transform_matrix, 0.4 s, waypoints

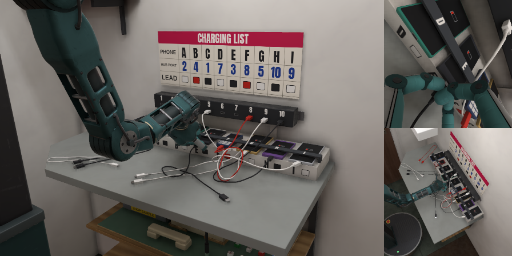R 606 59 56, 78 2 -63, 35 -85 40, 11, tips 0 -15 137, -10 -6 124, -13 8 137. Base. Camera -310 -579 491, 76 56 -33, 58 -81 -3
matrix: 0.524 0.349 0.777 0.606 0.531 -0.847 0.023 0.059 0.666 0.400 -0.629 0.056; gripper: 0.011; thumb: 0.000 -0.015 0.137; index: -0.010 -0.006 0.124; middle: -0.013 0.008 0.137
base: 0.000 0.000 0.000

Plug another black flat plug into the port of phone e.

matrix: 0.516 0.343 0.785 0.618 0.530 -0.848 0.021 0.059 0.673 0.405 -0.619 0.059; gripper: 0.000; thumb: 0.000 0.004 0.123; index: -0.012 -0.007 0.123; middle: 0.010 -0.004 0.118
